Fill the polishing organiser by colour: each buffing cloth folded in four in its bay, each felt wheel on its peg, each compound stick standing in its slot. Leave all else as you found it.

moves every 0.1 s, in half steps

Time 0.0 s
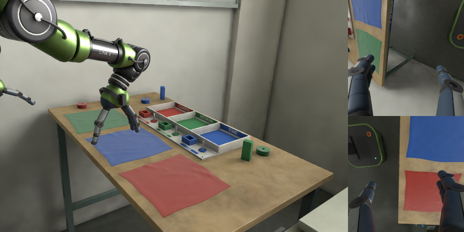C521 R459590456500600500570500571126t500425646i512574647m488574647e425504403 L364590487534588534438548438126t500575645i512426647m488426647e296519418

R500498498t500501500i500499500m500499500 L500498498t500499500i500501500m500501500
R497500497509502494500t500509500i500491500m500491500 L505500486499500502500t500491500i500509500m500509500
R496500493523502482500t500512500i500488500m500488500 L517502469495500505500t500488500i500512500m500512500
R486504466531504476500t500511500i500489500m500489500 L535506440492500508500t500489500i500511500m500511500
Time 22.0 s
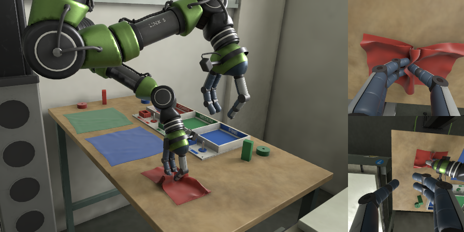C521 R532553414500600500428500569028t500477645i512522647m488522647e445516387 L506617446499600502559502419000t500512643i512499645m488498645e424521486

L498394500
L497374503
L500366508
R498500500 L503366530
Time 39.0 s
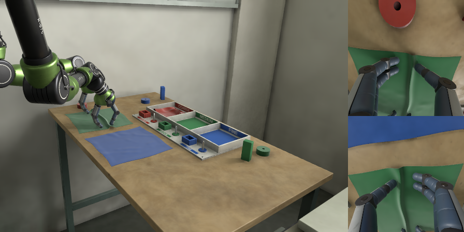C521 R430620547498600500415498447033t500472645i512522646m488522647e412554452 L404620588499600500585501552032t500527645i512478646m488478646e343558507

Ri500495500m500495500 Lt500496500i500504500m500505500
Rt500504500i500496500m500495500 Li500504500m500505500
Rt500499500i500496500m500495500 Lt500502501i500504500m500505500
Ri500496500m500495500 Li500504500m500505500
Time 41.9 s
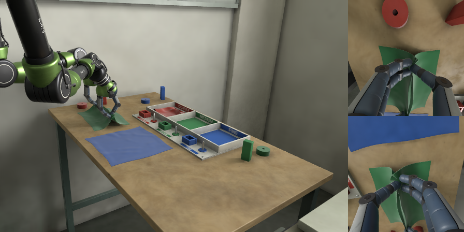C521 R433609549498600499415498447000t500482642i512496643m488495643e413553454 L408609590498600499585502552000t500516642i512504643m488505643e344559510

R558404536 L559404533
R572418543 L572416543
R576436546 L576436546
R572454543 L572454543
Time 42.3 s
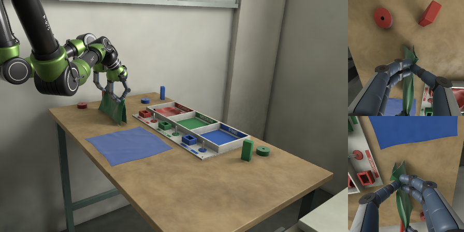C521 R444594556498600499415497447000t500482642i512496643m488495643e417549463 L419594596498600499585502552000t500516642i512504643m488505643e353558521

R552470531 L552472531
R528484516 L528484516
R511492504500500498500
hold
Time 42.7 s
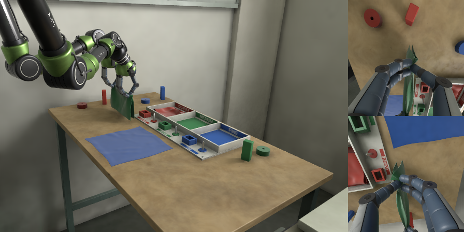C521 R451591561498600499415497447000t500482642i512496643m488495643e420547468 L426591601497600499585503552000t500516642i512504643m488505643e359556527

R499498496
hold
hold
hold
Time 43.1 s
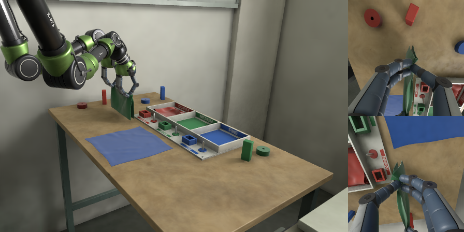C521 R451591561498600499415498447000t500482642i512496643m488495643e420546468 L426591601498600499585502552000t500516642i512504643m488505643e359556527

hold
hold
hold
hold
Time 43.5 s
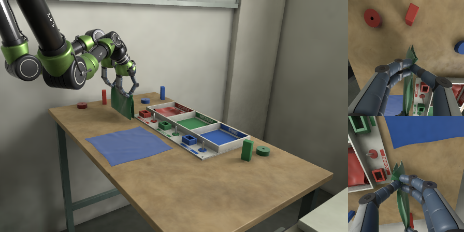C521 R451591561498600499415498447000t500482642i512496643m488495643e420547468 L426591601498600499585502552000t500516642i512504643m488505643e359556527

hold
hold
hold
hold
